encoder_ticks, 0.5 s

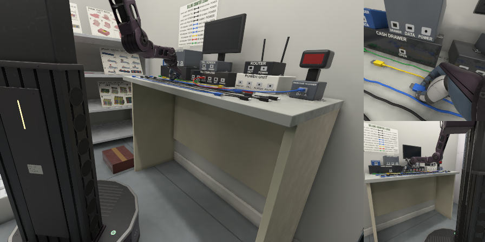R joints 8 11 20 80 13 -44 38, 524 -347 862, 41 33 -85, 62 -78 0, 6, tips 14 25 104, 13 50 105, 5 37 61, -8 34 55, -18 33 49. Torso joints 811. Base. Camera -588 -476 939, 95 4 -31, 7 -100 6
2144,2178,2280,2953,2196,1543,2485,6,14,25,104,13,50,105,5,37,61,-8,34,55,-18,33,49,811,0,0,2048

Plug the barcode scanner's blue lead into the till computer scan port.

2134,2179,2281,3008,2169,1498,2529,0,13,37,101,15,40,101,5,37,56,-8,34,50,-17,34,46,811,0,0,2048
